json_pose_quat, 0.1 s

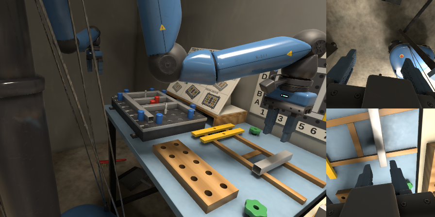R 297 -537 130, 0 0 -100, -40 -92 0, 37. L 433 465 132, 0 0 -100, 0 -100 0, 94. Base. Camera -244 -519 331, 78 52 -34, 58 -81 9
{"right": {"position": [0.297, -0.537, 0.130], "rotation": [0.001, 0.979, -0.205, -0.001], "gripper": 0.037}, "left": {"position": [0.433, 0.465, 0.132], "rotation": [0.000, 1.000, 0.000, 0.000], "gripper": 0.094}, "base": [0.000, 0.000, 0.000]}

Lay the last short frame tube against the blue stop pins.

{"right": {"position": [0.308, -0.544, 0.122]}, "left": {"position": [0.433, 0.464, 0.132]}}
